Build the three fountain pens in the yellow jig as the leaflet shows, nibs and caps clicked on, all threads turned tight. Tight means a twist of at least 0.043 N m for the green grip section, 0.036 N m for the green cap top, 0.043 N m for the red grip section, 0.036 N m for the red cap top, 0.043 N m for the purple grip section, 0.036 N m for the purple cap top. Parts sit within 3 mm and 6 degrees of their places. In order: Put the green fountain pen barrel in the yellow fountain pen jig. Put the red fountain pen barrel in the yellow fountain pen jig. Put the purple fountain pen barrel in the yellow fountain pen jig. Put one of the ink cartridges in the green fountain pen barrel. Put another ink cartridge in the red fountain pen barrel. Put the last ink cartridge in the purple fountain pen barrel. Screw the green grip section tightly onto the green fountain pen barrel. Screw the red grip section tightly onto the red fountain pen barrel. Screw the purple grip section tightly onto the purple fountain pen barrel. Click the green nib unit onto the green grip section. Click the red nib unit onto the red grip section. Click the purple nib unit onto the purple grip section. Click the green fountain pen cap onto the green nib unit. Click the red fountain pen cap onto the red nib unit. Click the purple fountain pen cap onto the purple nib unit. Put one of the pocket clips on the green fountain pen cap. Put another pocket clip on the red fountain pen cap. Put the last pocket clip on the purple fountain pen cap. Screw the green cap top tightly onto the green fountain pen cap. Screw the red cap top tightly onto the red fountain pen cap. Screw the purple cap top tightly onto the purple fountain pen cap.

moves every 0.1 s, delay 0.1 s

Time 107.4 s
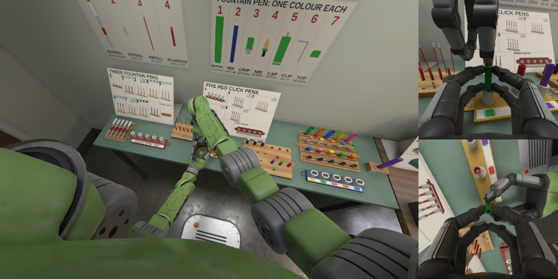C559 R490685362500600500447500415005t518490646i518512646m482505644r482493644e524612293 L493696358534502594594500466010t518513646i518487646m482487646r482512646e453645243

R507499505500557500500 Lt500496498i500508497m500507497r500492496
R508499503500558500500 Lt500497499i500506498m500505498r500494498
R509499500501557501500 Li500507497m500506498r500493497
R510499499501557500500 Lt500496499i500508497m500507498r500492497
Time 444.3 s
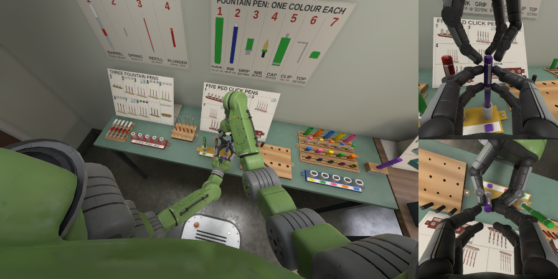C559 R524674357500600499402500481021t518482647i518519646m482517646r482482646e542626284 L525686352534502594594500466011t519513646i518486646m482486646r482512645e452647249

R493499495500446501500
R494499493501446500500
R495499492501446500500
R497499491500447500500
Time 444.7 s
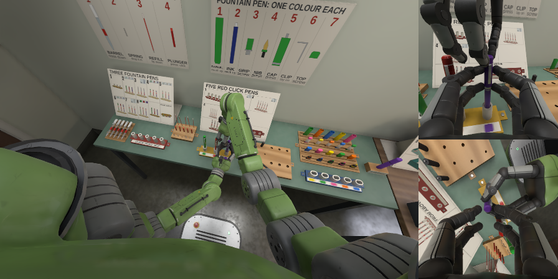C559 R521674355500600500445500416021t518481647i518519646m482518647r482481646e541625282 L525686352534502594594500466011t519514646i518487646m482486646r482513645e452647249

R498499491500447500500
R500500491500446500500
R501500491500446500500
R503499491500446500500
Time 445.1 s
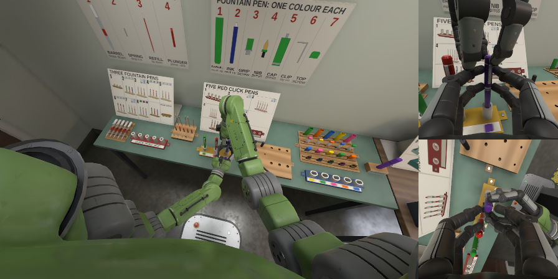C559 R521674351500600500531500405021t518481647i518519646m482518647r482481646e541624278 L525686352534502594594500466011t519514646i518487646m482486646r482513645e452647250

R504499492500447500500
R506499493500447500500
R507500494500446500500
R508499495500446500500
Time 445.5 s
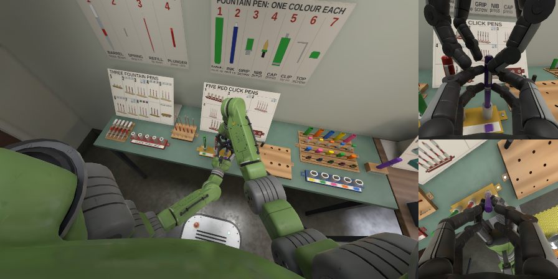C559 R523674349500600500590500456021t518481647i518519646m482518647r482481646e543622275 L525686352534502594594500466011t519514646i518487646m482486646r482513645e452647250

R508499497500447500500
R508500499500447500500
R508500501500446500500
R508499502500446500500
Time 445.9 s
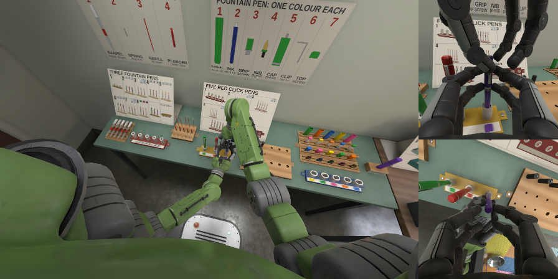C559 R527674349500600500595500533021t518481647i518519646m482518647r482481646e544620274 L525686352534502594594500466011t519514646i518487646m482486646r482513645e452647250

R507499503500449500500
R504499502500467500500
R502499500501486500500
hold
